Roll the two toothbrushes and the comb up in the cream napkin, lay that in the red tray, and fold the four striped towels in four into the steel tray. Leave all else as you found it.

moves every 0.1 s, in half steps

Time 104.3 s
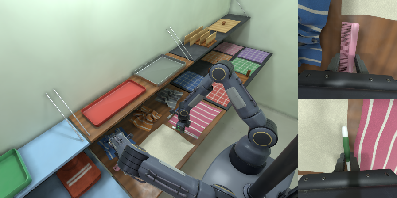C544 R530748417500600500553500585013e570622410 L435749371500600500572500431039e469644317

R475494487500468500500 L509488492
R472494485500466500500 L509486492
R468494482500466500500 L512488493
R466494483500466500500 L514488492
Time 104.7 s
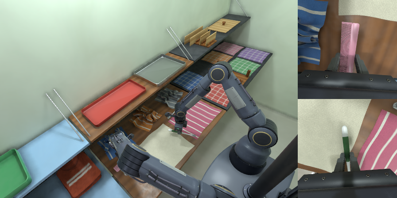C544 R524747414500600500531500595013e569624410 L437747369500600500572500431039e470641316

R463496483500468500500 L513490490
R461496479500468500500 L513490490
R458496479498466501500 L514490489
R457496480499466503500 L517490489
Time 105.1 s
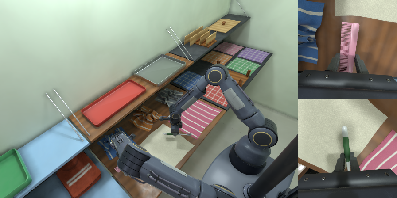C544 R516746411500600500508500600013e565626410 L439745367500600500572500431039e470638314

R458496482501466502500e482524504 L517492489
R457496480501468502500 L515492490
R459496481500468500500 L514492489
R459496481500468500500 L517492489
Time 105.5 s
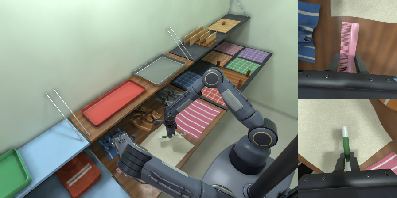C544 R508746407500600500488500599013e562631410 L442744366500600500572500431039e472635312

R458498482500466500500 L517494489
R459498483500466500500 L517494489
R463498486500468500500 L515496490
R465498486501468502500 L517496489
